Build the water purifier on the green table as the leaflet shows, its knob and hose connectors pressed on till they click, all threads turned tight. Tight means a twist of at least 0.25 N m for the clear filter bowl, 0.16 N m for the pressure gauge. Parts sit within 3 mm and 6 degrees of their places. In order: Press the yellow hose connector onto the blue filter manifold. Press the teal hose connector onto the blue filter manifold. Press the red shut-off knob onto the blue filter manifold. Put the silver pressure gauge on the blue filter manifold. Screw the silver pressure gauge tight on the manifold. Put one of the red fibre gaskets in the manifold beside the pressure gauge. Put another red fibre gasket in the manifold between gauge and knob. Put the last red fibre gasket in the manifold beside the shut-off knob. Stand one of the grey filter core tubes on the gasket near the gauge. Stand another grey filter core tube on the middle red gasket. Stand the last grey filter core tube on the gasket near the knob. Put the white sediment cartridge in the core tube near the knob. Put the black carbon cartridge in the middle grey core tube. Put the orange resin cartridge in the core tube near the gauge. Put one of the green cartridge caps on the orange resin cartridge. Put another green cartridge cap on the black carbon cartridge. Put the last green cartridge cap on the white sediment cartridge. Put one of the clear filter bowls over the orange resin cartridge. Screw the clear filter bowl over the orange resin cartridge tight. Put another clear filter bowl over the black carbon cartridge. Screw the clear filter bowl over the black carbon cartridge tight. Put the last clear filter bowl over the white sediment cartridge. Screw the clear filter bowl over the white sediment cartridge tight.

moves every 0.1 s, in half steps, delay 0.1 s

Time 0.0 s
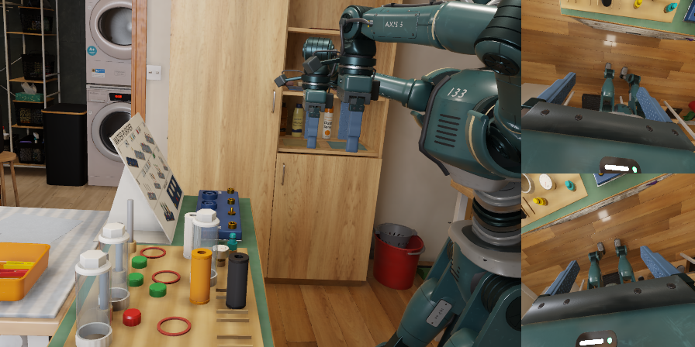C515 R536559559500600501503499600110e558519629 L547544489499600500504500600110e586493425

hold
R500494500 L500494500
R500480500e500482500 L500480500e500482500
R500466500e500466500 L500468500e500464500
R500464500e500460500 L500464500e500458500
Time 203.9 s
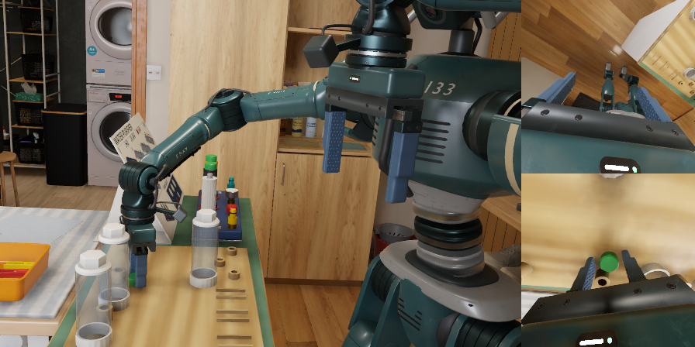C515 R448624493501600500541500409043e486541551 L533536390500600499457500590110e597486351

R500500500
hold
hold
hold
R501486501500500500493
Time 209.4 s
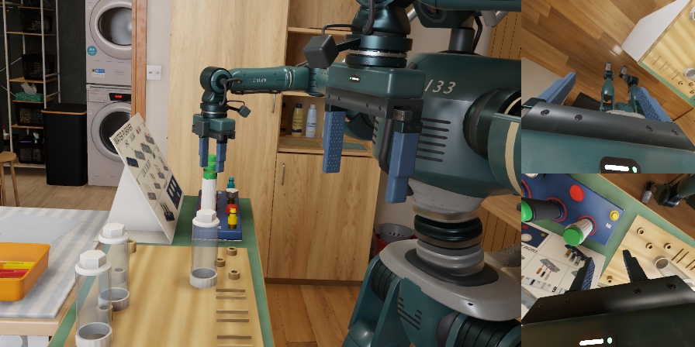C515 R478580556501600500575500434057e540522597 L533536390500600499457500590110e597485351

R506500429500464500506
R504500431500464500500
R503500432500464500505
R504500431500462500500
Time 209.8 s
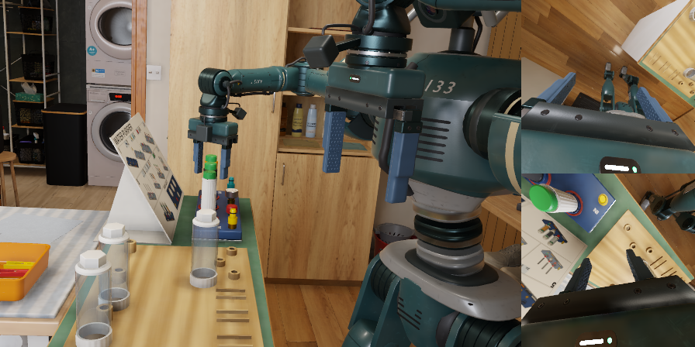C515 R479580540500600501592500460068e531523594 L533536390500600499457500590110e597485351

R504500431499462499500
R504500431499464499500
R504500431500464500500
R504500431500464500500
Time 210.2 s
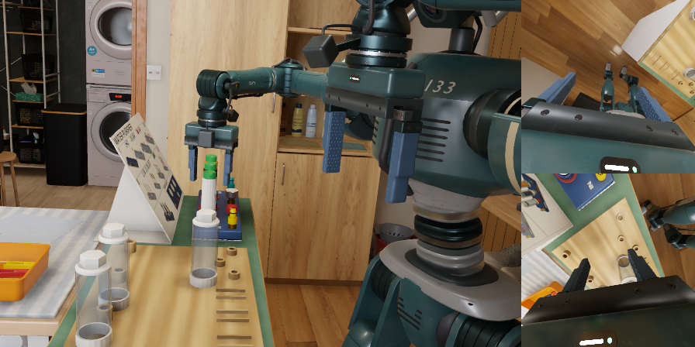C515 R480580527501600501599500483068e519524590 L533536390500600499457500590110e597485351

R505500428500464500503
R505502422500464500500
R505502422499464501500e437504452
R505504422497468500500e441500451
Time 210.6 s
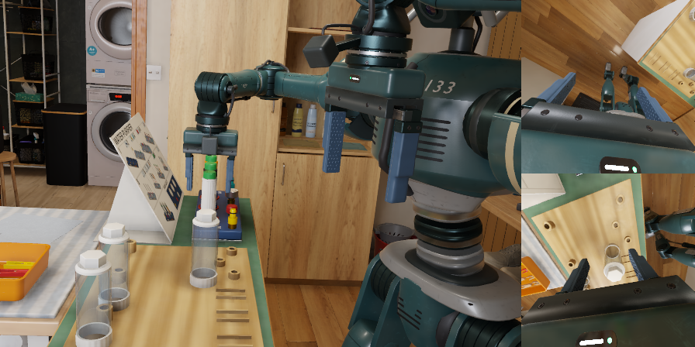C515 R481580509500600501599500513071e506526581 L533536390500600499457500590110e597485351

R503508429499472499500
R504514448500480500500
R503518470500490500500
R503512489
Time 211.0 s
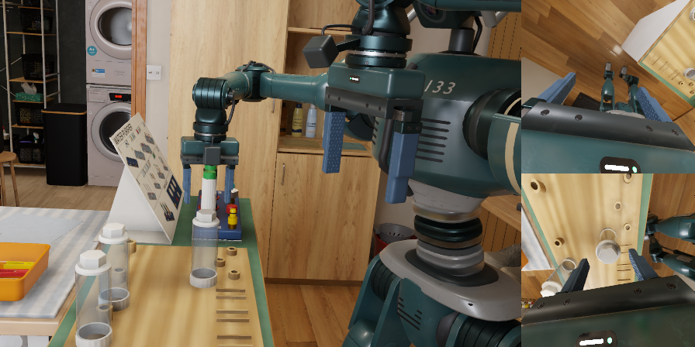C515 R481583499501600501597499525071e497526572 L533536390500600499457500590110e597485351

R500504497
hold
hold
R499508501
R499520501
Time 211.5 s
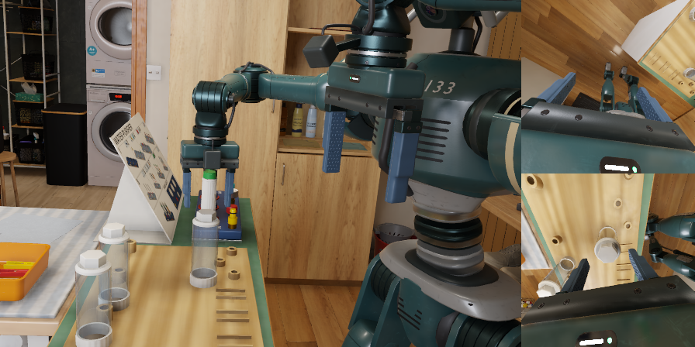C515 R481584499501600501597499525071e497527572 L533536390500600499457500590110e597485351

R500534500
R500544500
R500552500
R500556500
